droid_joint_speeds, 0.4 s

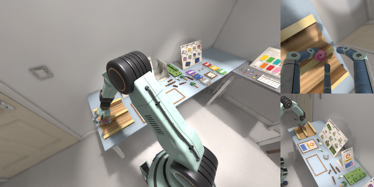R joints -20 38 102 38 32 -47, 460 269 69, -1 38 -92, 83 52 21, 58, tips 0 -37 146, 32 19 146, -32 19 146. Torso joints 289. Base. Camera 40 172 734, 58 -32 -75, -48 -88 0

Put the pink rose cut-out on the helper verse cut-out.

[0.02, 0.12, -0.04, 0.10, -0.04, -0.12, 0.59, 0.000, 0.000, 0.000, 0.000, 0.000, 0.000, 0.000, 0.000, 0.000, 0.000, 0.000, 0.000, 0.000]
